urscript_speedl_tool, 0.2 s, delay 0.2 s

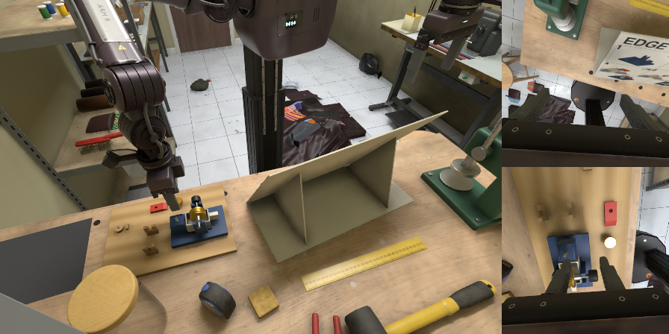R -212 477 382, 1 100 0, -24 0 97, 44. L 395 281 571, 0 100 0, -90 0 -44, 110. Base. Camera 1466, -4 71 71, 100 6 0

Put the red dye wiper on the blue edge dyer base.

speedl(in_tool([0.119, 0.095, 0.101, 0.00, 0.02, -0.02]), a=5) # right
rq_move(154) # right
speedl(in_tool([0.002, -0.004, 0.001, 0.00, 0.00, 0.00]), a=5) # left
rq_move(0) # left
set_base([0.000, 0.000, 0.00])
